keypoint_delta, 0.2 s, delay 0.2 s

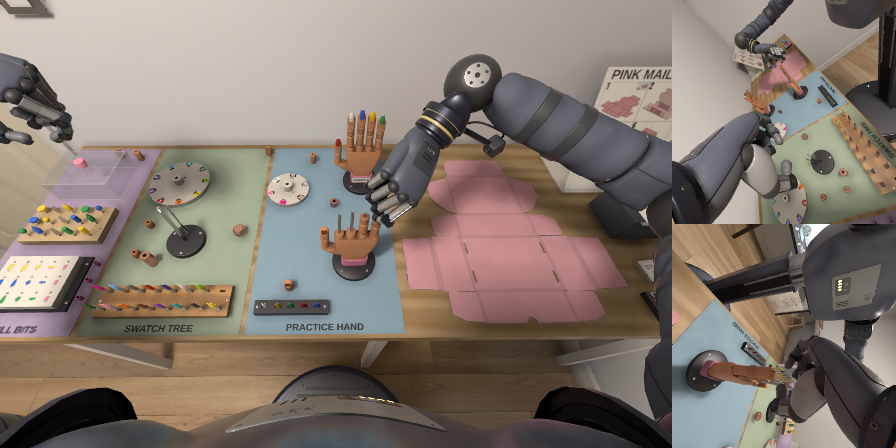R 64 378 294, -59 80 11, -20 -1 -98, 15, tips 17 26 106, 17 68 107, 6 44 74, -10 40 66, -21 39 60. L -410 267 318, 0 100 0, -100 0 -9, 14, tips 17 -26 106, 17 -68 108, 7 -44 74, -10 -40 66, -21 -39 60. Base. Head 0 56. Camera 591, 0 83 56, 100 0 0

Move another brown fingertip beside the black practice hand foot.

R441493469546513533519512533t499500500i500499500m500500499r500500500l501500499 L500500500495500499504500500t500500500i500500500m500500500r500500500l500500500
